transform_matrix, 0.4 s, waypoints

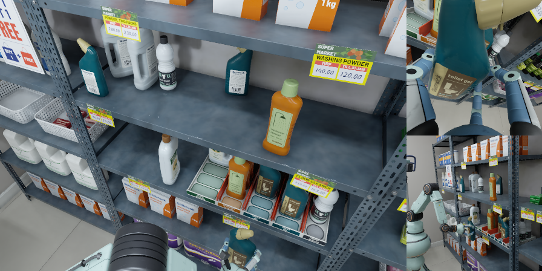R 406 -396 157, 96 -13 -26, -14 -99 1, 73, tips 0 -79 145, 17 20 147, -19 21 147. Base. Camera -34 -436 1071, 66 30 -69, 41 -91 0
matrix: 0.254 -0.135 0.958 0.406 -0.026 -0.991 -0.133 -0.396 0.967 0.008 -0.255 0.157; gripper: 0.073; thumb: 0.000 -0.079 0.145; index: 0.017 0.020 0.147; middle: -0.019 0.021 0.147
base: 0.000 0.000 0.000

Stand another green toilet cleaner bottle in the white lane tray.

matrix: 0.254 -0.134 0.958 0.562 -0.026 -0.991 -0.132 -0.397 0.967 0.009 -0.255 0.159; gripper: 0.058; thumb: 0.000 -0.046 0.149; index: 0.009 -0.005 0.139; middle: -0.012 -0.001 0.141
